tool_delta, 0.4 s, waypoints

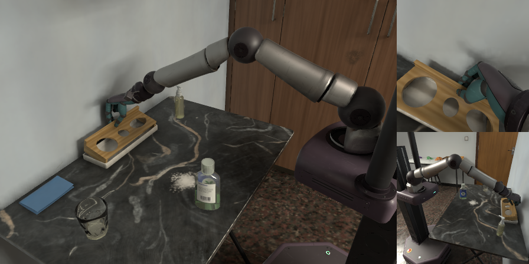R -316 648 1067, -30 95 -9, -87 -24 43, 5, tips 15 32 124, 21 53 125, 4 52 125, -10 43 56, -22 42 51. Base. Camera 1483, 0 54 84, 100 0 0

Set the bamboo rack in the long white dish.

R497498515507501502495t500527489i499487494m501488494r500500500l500500500 B500500500
